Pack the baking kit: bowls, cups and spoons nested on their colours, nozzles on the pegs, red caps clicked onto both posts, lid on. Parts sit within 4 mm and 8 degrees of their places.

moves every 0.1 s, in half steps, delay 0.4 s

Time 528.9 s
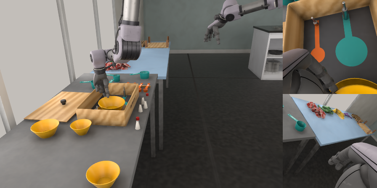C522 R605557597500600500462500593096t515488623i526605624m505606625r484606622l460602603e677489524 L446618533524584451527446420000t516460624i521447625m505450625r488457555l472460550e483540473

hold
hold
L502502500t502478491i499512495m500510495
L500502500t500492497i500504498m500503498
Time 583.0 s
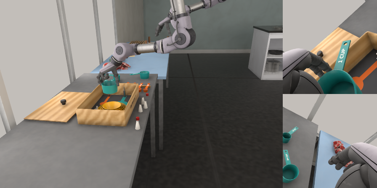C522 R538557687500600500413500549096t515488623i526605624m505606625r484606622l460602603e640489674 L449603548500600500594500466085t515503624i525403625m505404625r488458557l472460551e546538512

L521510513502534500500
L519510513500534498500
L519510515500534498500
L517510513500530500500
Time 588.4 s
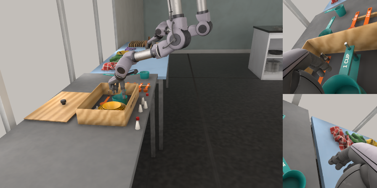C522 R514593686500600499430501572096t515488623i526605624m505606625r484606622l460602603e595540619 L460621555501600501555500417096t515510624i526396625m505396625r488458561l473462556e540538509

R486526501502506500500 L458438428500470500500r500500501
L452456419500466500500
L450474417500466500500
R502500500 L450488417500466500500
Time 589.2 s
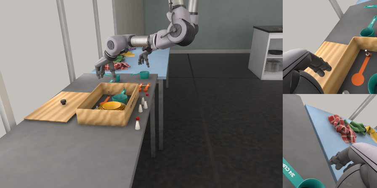C522 R499614685501600500444500583096t515488623i526605624m505606625r484606622l460602603e575541619 L447590532501600501579500439096t515510623i526396625m505396625r489460566l473462559e535527479

L500500500
hold
hold
hold
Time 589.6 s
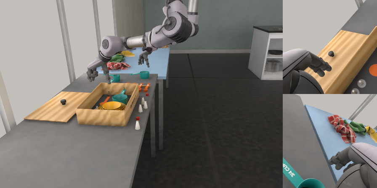C522 R499614685501600500444500583096t515488623i526605624m505606625r484606622l460602603e575541619 L440590522500600501587500451096t515510623i526396625m505396625r489460566l473462559e531522471

Rr501487501l501497502
Rr503461494l505476506
Rr505439468l512445493
Rr504448450l512439465
Rr501474452l507461452
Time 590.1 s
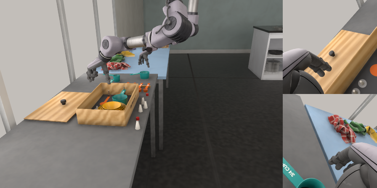C522 R499614685501600500444500583096t515488623i526605624m505606625r484606622l460602603e575541619 L440590521500600501588500452096t515510623i526396625m505396625r489460566l473462559e531522471

Rl502488465
Rl500500486
Rt500501500i500499500m500499500r500500497l500501495
R500512500t500504501i500496501m500496500
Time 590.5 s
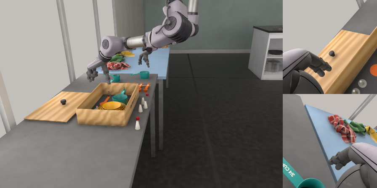C522 R499614685501600500444500583096t515488623i526605624m505606625r489541584l473540586e575541619 L440590521500600501588500452096t515510623i526396625m505396625r489460566l473462559e531522471

R502526500500502502500t500504501i500495501m500495500
R502544500t500504501i500497501m500499500
R502564498t500502501m500498500
R500560500i500499500m500498500
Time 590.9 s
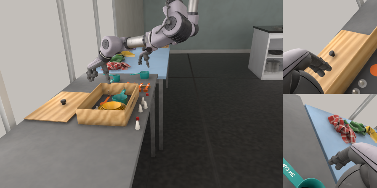C522 R499615685501600500444500583096t515489623i526604625m505606625r489540567l473537561e575541619 L440590522500600501588500452096t515510623i526396625m505396625r489460566l473462559e531522471

R500544500t500501500
R500522500
hold
hold
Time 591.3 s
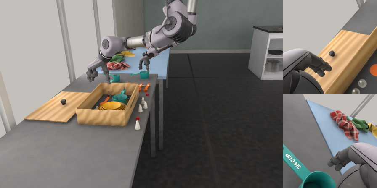C522 R500626684500600500444500583094t515492624i525601626m505602625r489540566l473537560e572541621 L440590521500600501588500452096t515510623i526396625m505396625r489460566l473462559e531522471

R500500500
hold
Rt500503500i500498500m500498500
Rt500506500i500495500m500495500
Rm500495500
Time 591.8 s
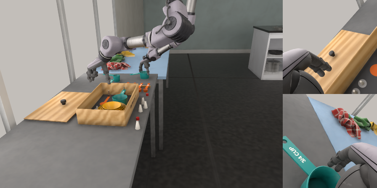C522 R500630684500600500444500583092t515493624i525600626m505601625r489540566l473537560e570541624 L440590522500600501588500452096t515510623i526396625m505396625r489460566l473462559e531522471

Rt500505500i500496500m500495500
Rt500505500i500496500m500495500
Rt500506500i500496500m500495500
Rt499505500i500496500m500495500
Rt499500500i500496500m500499500
Rt500504500i500499500m500498500
Rt501509501i500498501m500497500r500500497l500500498
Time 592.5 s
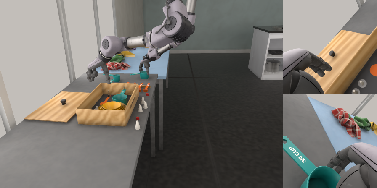C522 R500630684500600500444500583076t516502624i525593626m505593625r489540566l473537560e570541624 L440590521500600501588500452096t515510623i526396625m505396625r489460566l473462559e531522471

R500496500t501511501
R500480500i500496500m500496500r500500497l500500497
R500458502t501508500m500495500r500500497
R500426500500496500500m500494500r500500497l500500498
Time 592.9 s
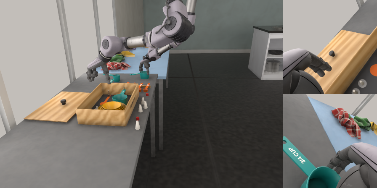C522 R500630684500600500444500583074t515502624i525591625m505592625r489540566l473537560e570541624 L440590521500600501588500452096t515510623i526396625m505396625r489460566l473462559e531522471

R500404498500488500500l500500498
R502402496498478500500r500500497l500500498
R502412496498470500500
R502438496500466500500m500496499r500501497l500501498 L500500500
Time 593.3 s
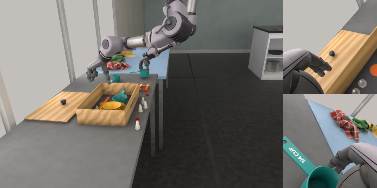C522 R500623685500600500444500583072t515504625i525591625m505592625r489540562l473537557e572541622 L440590521500600501588500452096t515510623i526396625m505396625r489460566l473462559e531522471

R500460494500464500500
R502480494500462498500
R502490496500462500500t500509500m500496500r500501499l500501499
R502496496500462500500
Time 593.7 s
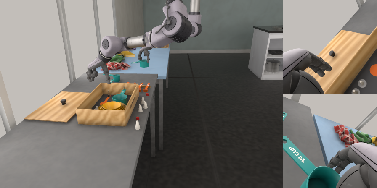C522 R500603684499600500430500572072t516504624i525591625m505592625r489540559l473537554e580541618 L440590521500600501588500452096t515510623i526396625m505396625r489460566l473462559e531522471

R502498494500462500500
R502500494500464500500m500495500r500501500l500501499
R502500494500462500500
R500500494498462500500
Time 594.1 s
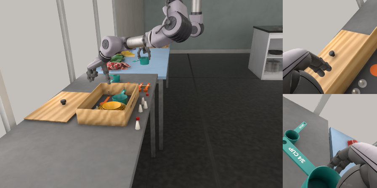C522 R501599682500600500413500549072t515504624i525591625m505592625r488542557l473539553e584541621 L440590521500600501588500452096t515510623i526396625m505396625r489460566l473462559e531522471

R500500496498462500500
R502500496500464500500
R504500494500464502500
R502498494498464502500
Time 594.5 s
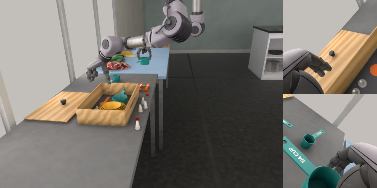C522 R501599681500600500402500522072t515504624i525591625m505592625r488543557l472540552e587541627 L440590521500600501588500452096t515510623i526396625m505396625r489460566l473462559e531522471

R502498494498466500500
R500500496500476500500
R502500498500486500500
R502500500
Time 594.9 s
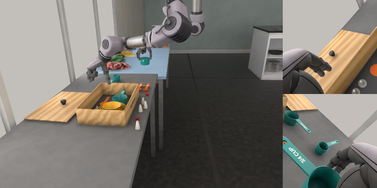C522 R502600679500600500400500493072t515504624i525591625m505592625r488543557l472540552e589540634 L440590521500600501588500452096t515510623i526396625m505396625r489460566l473462559e531522471

R500500500
hold
hold
hold
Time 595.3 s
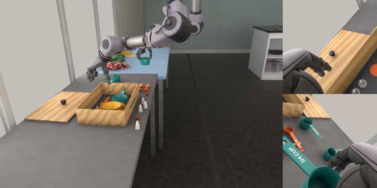C522 R502599679499600500403499477072t515504624i525591625m505592625r488543557l472540552e588539638 L440590521500600501588500452096t515510623i526396625m505396625r489460566l473462559e531522471

B500498504
B500497510
B499495516
B498494522
B498492528
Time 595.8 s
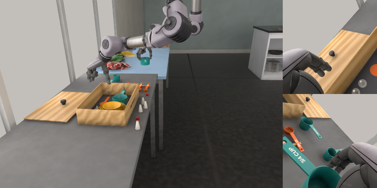C522 R502599679499600500403499477072t515504624i525591625m505592625r488543557l472540552e588539638 L440590521500600501588500452096t515510623i526396625m505396625r489460566l473462559e531522471

B498491534
B498489540
B498488545
B497486550
